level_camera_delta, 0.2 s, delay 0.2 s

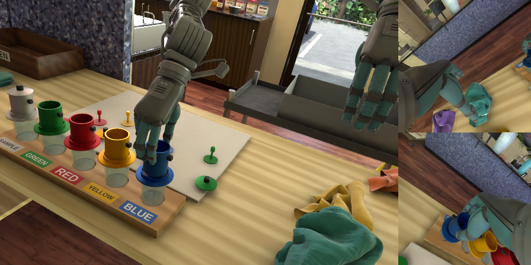R -34 318 478, -1 100 1, -42 1 -91, 44, tips 15 16 124, 24 75 126, 7 75 125, -11 43 56. L 267 148 413, 0 100 0, 45 0 89, 96, tips 15 12 123, 21 -106 124, 4 -106 125, -13 -107 122. Camera 471, 8 49 87, 99 -15 0

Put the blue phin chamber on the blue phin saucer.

R501510501500500500485t501515498i499492499m500492498r500500500 L500500500
